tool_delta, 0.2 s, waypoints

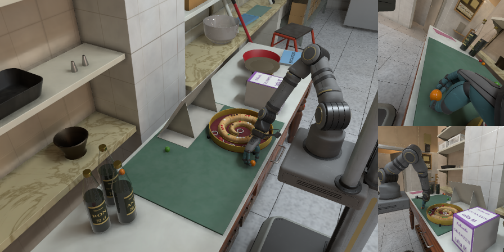R 283 1020 1064, 13 97 -22, -85 0 -52, 26, tips 12 20 104, 20 59 105, 5 59 105. Base. Camera 1045, 0 61 79, 100 0 0

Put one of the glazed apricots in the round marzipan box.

R500500502500500500491t500505500i500495500m500494500 B500500500
